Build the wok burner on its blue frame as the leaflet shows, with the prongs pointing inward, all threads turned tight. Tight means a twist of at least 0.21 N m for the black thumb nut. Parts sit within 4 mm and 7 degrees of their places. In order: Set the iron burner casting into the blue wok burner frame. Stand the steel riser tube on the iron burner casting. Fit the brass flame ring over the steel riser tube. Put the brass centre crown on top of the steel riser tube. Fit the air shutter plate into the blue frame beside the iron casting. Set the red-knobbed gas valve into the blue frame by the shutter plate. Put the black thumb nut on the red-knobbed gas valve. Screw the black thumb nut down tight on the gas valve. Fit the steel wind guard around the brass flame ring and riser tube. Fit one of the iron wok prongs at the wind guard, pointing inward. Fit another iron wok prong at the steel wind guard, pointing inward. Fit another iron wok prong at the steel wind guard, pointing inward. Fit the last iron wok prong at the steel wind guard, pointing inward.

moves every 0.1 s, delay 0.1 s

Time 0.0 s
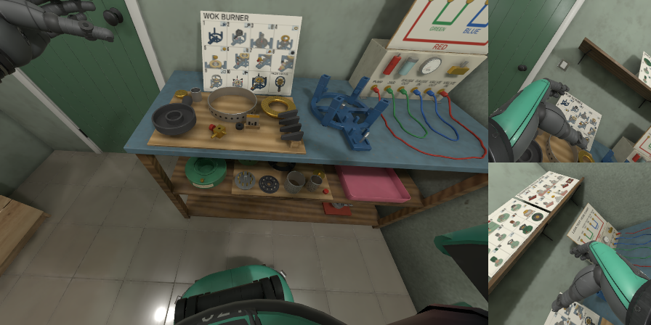C554 R574479352473503596596499527096t515488623i521606624m504606625r487607622l472604602e615542278 L442517334581511557552533421096t515512623i521394624m504394625r487393622l472396602e385567223 E488542

hold
R500496499e494504506 L500496499
R500488497e483509514 L500488498e500489498
R501479497501500500500e473509519 L500479498501500500500e501479497
R501473497e466504520 L500473498e502473497
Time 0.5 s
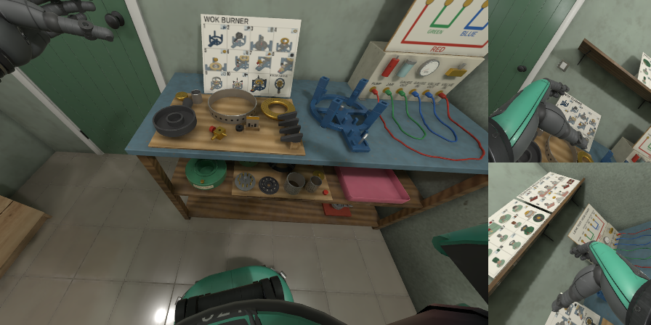C553 R574479352473503596596498527096t515488623i521606624m504606625r487607622l472604602e612546282 L442516334581510557552533421096t515512623i521394624m504394625r487393622l472396602e385568224 E488542

R501471498e462498519 L500471498e502472499
R500474500e466494514 L500474499e502473499
R499479502e471493509 L500478501e502475498
R500482502e473493505 L500481502e502477497
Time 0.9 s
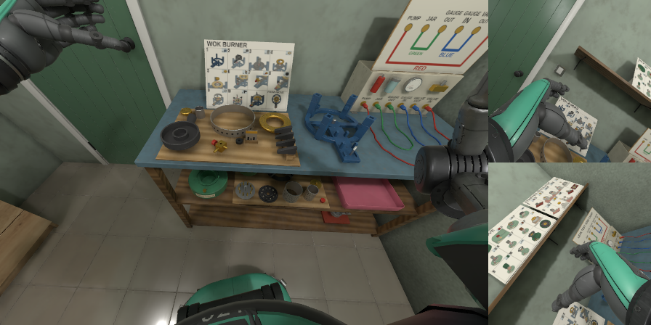C551 R573479357473502596596498527096t515488623i521606624m504606625r487607622l472604602e597557294 L441516339581510558552534421096t515512623i521394624m504394625r487393622l472396602e384569228 E488542

R500481502e467493506 L500481501e502477497
R500484502e462496505 L499484501e502478496
R499491502e460501503 L499492501499500500500e502483495
R499499502499501500500e469504502 Le502492497
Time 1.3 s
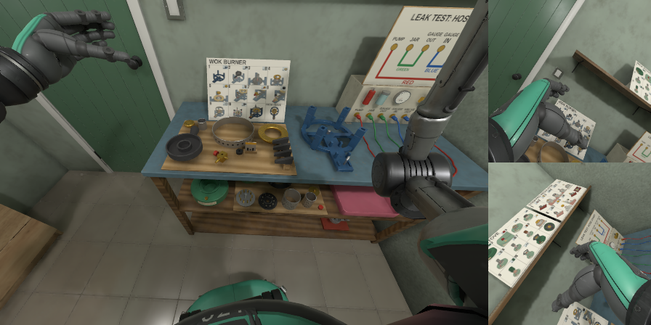C549 R572482361473502596596498528096t515488623i521606624m504606625r487607622l472604602e583564300 L440519343581510558552534421096t515512623i521394624m504394625r487393622l472396602e384569230 E488542

Re484503502 L500502501
hold
hold
hold
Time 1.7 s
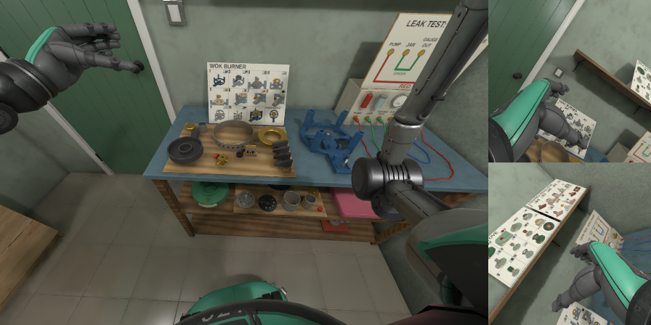C548 R572484363473503596596498527096t515488623i521606624m504606625r487607622l472604602e575567301 L440521344581511557552533421096t515512623i521394624m504394625r487393622l472396602e385569230 E488542

B502500499
L500498499 B506499495
B513498489
B521497483
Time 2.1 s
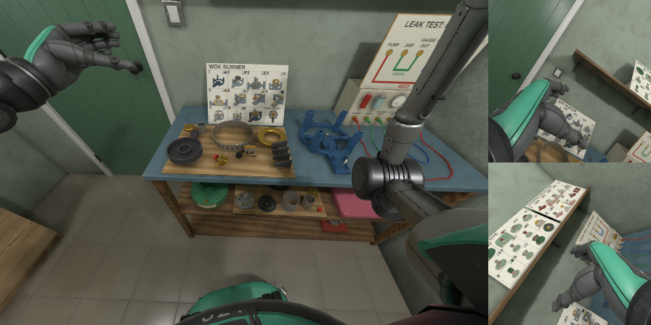C548 R572483362473503596596498527096t515488623i521606624m504606625r487607622l472604602e575567302 L440521344581510558552533421096t515512623i521394624m504394625r487393622l472396602e385569230 E488542

B528497478
B533496474
B536495471
B539494468
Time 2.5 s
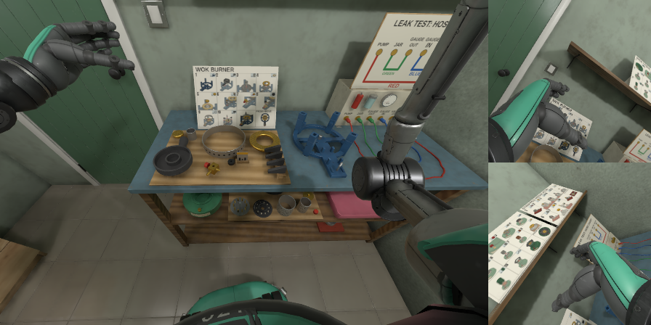C548 R572484362473503596596498527096t515488623i521606624m504606625r487607622l472604602e575567301 L440521344581510558552533421096t515512623i521394624m504394625r487393622l472396602e385569230 E488542

B540494467
B540494467
B539494469
B536495471
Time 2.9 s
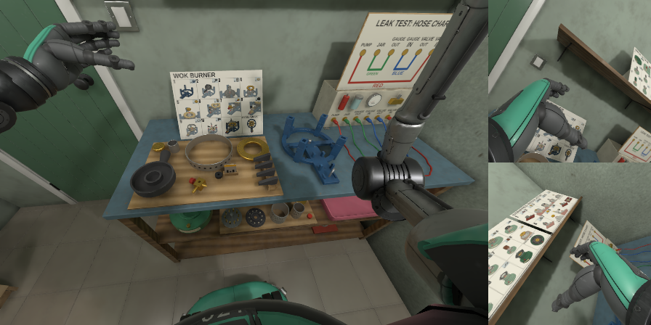C548 R572484362473503596596498527096t515488623i521606624m504606625r487607622l472604602e575567301 L440521344581511557552533421096t515512623i521394624m504394625r487393622l472396602e385569230 E488542

B532496474
B526496479
B520497484
B513498490
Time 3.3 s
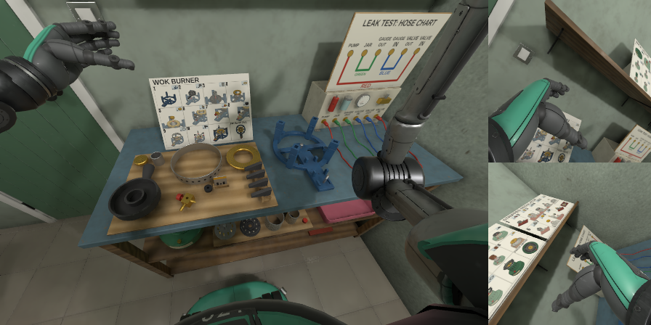C548 R572484362473503596596498527096t515488623i521606624m504606625r487607622l472604602e575567300 L440521344581511557552533421096t515512623i521394624m504394625r487393622l472396602e385569228 E488542

hold
hold
hold
hold
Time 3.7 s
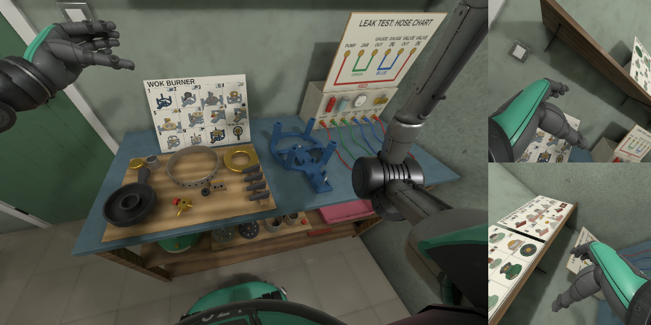C548 R572484362473503596596498527096t515488623i521606624m504606625r487607622l472604602e575567301 L440521344581511557552533421096t515512623i521394624m504394625r487393622l472396602e385569230 E488542

hold
hold
hold
hold
